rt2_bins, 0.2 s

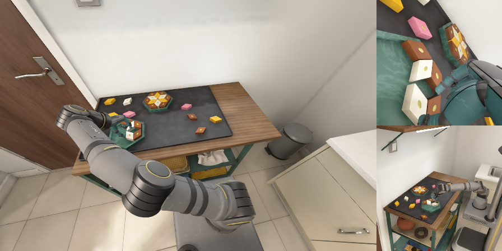R 409 348 64, -11 -22 -97, 89 -45 0, 25, tips 13 13 104, 13 65 105, 6 37 60. Base. Camera 15 146 528, 62 -12 -77, -19 -98 0

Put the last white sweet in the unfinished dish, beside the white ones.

0 127 128 136 128 128 128 175 128 128 128 128 128 128 128 128 129 128 128 128
